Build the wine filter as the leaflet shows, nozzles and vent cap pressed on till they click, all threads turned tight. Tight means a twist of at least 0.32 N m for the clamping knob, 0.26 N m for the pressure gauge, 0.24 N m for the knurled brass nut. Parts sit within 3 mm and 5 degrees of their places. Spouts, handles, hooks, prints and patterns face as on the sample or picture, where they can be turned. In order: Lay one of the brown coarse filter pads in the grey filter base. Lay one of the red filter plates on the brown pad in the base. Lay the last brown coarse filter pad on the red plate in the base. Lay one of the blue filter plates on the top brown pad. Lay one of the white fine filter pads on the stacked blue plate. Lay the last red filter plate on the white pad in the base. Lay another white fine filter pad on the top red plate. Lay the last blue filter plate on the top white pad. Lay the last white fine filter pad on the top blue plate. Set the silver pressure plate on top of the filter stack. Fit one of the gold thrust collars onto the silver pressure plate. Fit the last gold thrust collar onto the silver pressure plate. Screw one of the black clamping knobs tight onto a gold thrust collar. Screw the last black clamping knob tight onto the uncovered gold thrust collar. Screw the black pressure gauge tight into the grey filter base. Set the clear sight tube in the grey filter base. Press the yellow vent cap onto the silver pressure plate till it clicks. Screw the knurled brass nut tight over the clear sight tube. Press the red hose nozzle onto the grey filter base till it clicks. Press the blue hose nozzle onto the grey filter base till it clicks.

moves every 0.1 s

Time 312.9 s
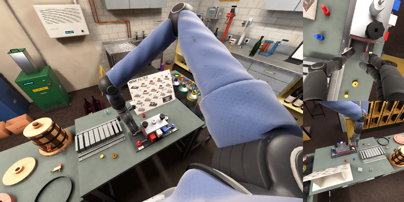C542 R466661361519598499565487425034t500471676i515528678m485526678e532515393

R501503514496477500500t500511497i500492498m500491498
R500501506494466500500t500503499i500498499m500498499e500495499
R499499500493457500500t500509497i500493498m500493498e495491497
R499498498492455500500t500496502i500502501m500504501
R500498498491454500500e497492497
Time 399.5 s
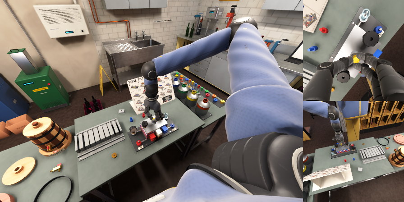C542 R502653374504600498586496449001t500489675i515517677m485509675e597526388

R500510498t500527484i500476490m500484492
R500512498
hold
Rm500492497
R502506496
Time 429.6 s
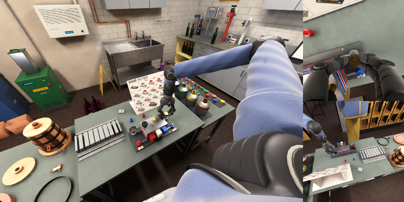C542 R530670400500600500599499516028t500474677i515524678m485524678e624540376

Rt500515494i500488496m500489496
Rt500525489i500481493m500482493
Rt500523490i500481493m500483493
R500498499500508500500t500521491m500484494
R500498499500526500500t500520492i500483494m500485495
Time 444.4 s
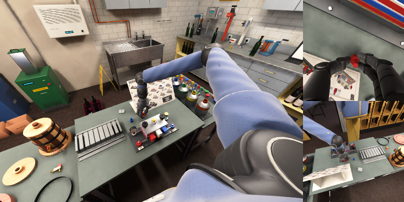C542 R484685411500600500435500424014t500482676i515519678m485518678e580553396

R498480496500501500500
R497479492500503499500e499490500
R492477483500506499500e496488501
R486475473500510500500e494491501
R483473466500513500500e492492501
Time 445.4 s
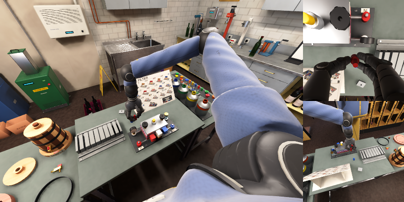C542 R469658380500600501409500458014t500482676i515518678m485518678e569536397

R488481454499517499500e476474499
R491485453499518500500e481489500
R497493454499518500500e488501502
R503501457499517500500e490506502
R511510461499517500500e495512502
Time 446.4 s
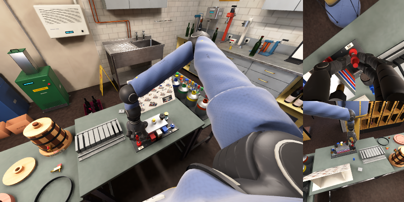C542 R477669345500600500402500517014t500482676i515518678m485518678e559541399

R503511497e505511500
R500502498
hold
hold
hold
hold
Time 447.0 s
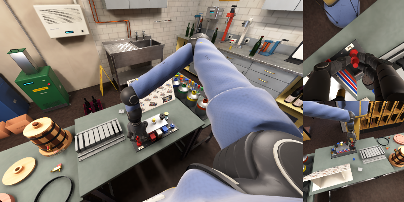C542 R478671345500600500402500519014t500482676i515518678m485518678e559543399

hold
R501505498500500502500
R503510497499500503500
R503509498
R501504499500500501500
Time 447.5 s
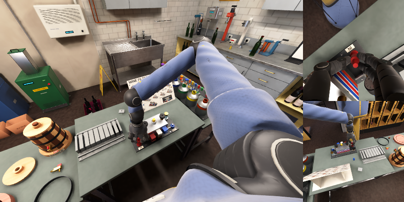C542 R479675345497600499402498519014t500482676i515518678m485518678e563546399

R499502499
R498502499
R499502499
R500502499
R500502499
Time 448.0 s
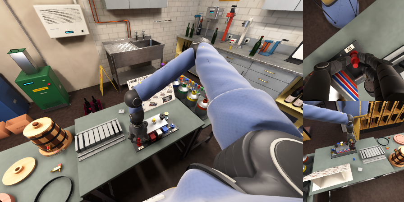C542 R479676345497600499402497518014t500482676i515518677m485518678e563548399

hold
hold
R500504498t500520491i500483493m500483493
R500508498t500527487i500477491m500478491
R500509499t500528486i500477490m500477490
R500508499
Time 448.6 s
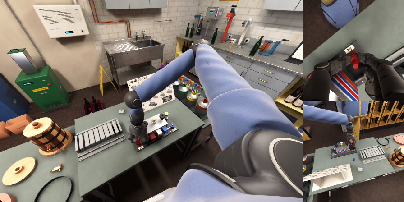C542 R479678345497600500402497518013t500483675i515518677m485518677e563550399

R500510499
R500511499t500528485i500478491
R500512498e501509500
R500512498e500508500
Re501507501
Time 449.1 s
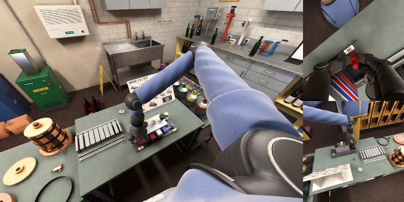C542 R478681345497600500402497518012t500482675i515516676m485517676e563551400

R500508499
R500505499
R500500499
R500496499
R500494499
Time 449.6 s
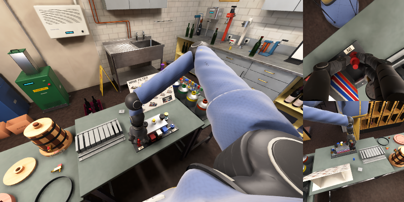C542 R479681345497600500402497518012t500482675i515516676m485517676e563552399

R500494499
R500494499
hold
hold
R500498499
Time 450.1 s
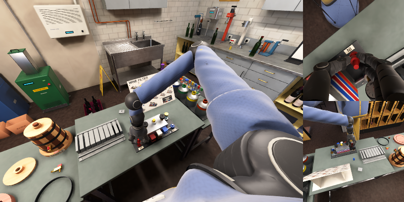C542 R479681345497600499402497518012t500483675i515517677m485518677e563551399

R500502499
R500505499
R500507499
R500507499500500500500
hold
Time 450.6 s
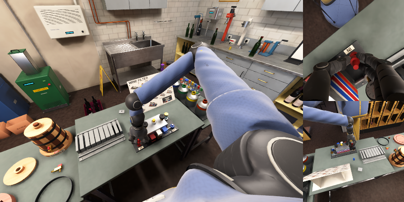C542 R478681345496600500402496518012t500483675i515516676m485517676e563553399

R500502499
R500499499
R500498499
hold
hold
R500498498500500500500
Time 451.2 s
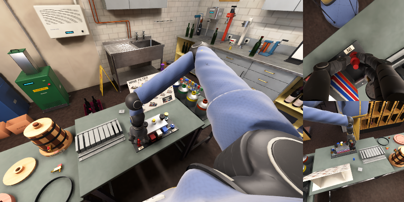C542 R479681345496600500402497518012t500483675i515516677m485517677e564552399

hold
hold
hold
R500499498500500500500
hold
hold
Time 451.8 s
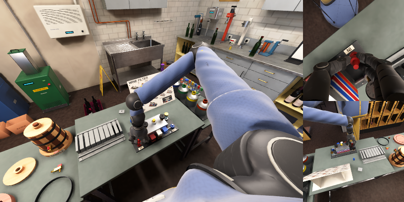C542 R479681345496600500402496518012t500483675i515516677m485518677e564552399

hold
R499499499500500499500t500520491i500485494m500483494
Rt500506498i500495499m500495499
Rt500499500i500501500m500501500
R500499499t500498500i500502500m500502500
R500499499500499499500t500498500i500503500m500503500
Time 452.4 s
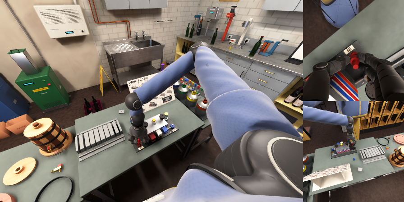C542 R479681345496600500402497518017t500480676i515518677m485520677e563552399

Rt500497500i500505500m500504500
R500499500500499500500t500492500i500509500m500507500
Ri500509501
R500498498i500506501m500504501
R499495498t500498501i500502501
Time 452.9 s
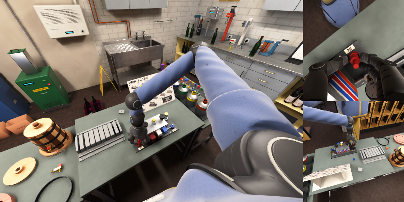C542 R479681345497600500401497517033t500472676i515528678m485527677e563552399

R499487499
R500478499
R500474498
R497473500t500498500i500501500m500502500
R492471507500502498500e497476498
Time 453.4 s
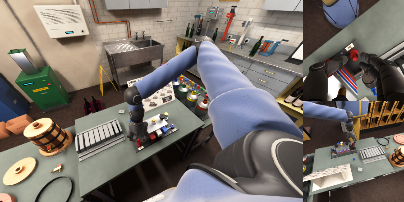C542 R478670345496600500402497517035t500471677i515528678m485528678e565545398

R486470514500505497500
R478471523500508497500
R474474532500509498500
R475482539500509499500e498488499
R477491543501509500500e494482498
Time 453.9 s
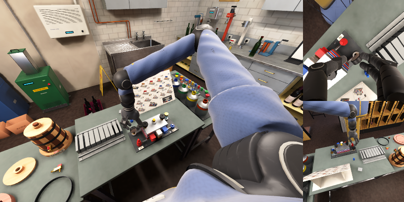C542 R467656361500600499405501531038t500469677i515529678m485529678e561533398

R481501546501508500500e493483498
R484510546501507500500e495497500
R488518545501507501500e499512502
R491525542501508501500e499518503
R494529539501507500500e498524504
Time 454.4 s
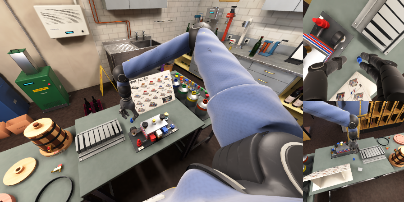C542 R459663386500600499411501545038t500469677i515529678m485529678e557532398

R495530534501506500500e498530504
R497527522501505501500
R499522509
R500511502
R499503499
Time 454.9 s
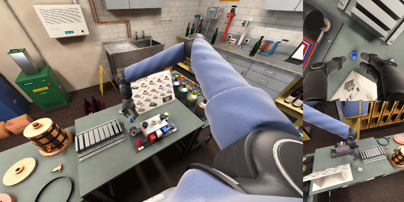C542 R458676397500600499414501551038t500469677i515529678m485529678e555543399

R500500498501500500500
R500499498
hold
hold
R500507498
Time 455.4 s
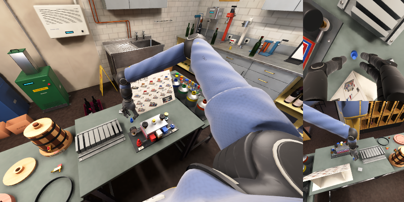C542 R458677398500600500414500551038t500469677i515529678m485529678e555543399

R500514498
R500517498
R500516499
R500514498
R500511498e496508500
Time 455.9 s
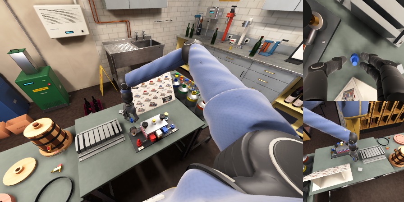C542 R458687397500600500414500551038t500469677i515529678m485529678e554549399

R500507499e497504500
R499503499
R500501499
R500499499t500505500i500495500m500495500
Rt500512500i500488500m500488500
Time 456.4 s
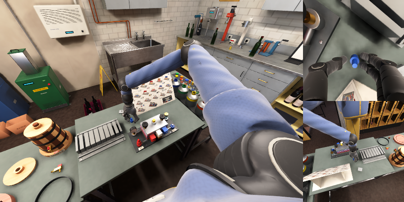C542 R458689397500600500414500551033t500472677i515527678m485527678e553550399

Rt500512500i500488500m500488500
Rt500502500i500499500m500499500
Rt500506498i500495498m500495498
Rt500513495i500491496m500490496
Rt500520491i500484494m500484494
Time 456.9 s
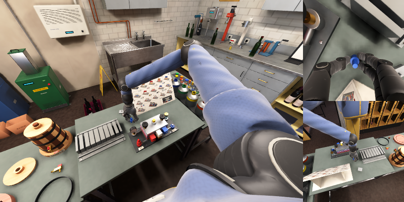C542 R458689397500600500414500551015t500481676i515518677m485519678e553550399

Rt500518492i500486495
R500497498m500485495
R500491498
R500484499
R502480499
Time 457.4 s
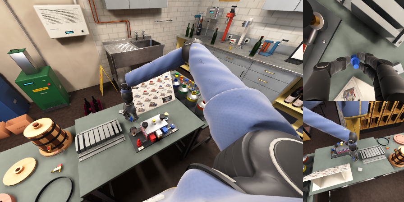C542 R459684397500600500414500551014t500482675i515518677m485519678e554548399

R506480499
R517479500
R528477501500501500500e529486496
R537475502e540484494
R541473502e544487492
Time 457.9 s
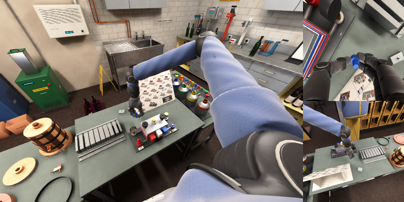C542 R473672398499600500414499552014t500482675i515518677m485519678e568541397

R542472503e545488490
R543473504500501499500e545488488
R543474503e545490486
R543476503e547491484
R545479502e548494482
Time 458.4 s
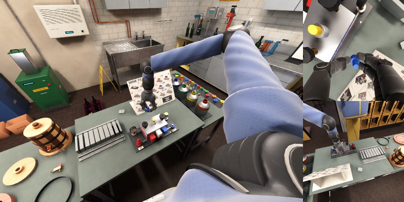C542 R497658401499600501415499553014t500482675i515518677m485519678e595533390

R547482501500501499500t500516494m500484494e548497480
R549488497500502499500
R548493493500502499500
R546500486499504499500
R543507480500505499500
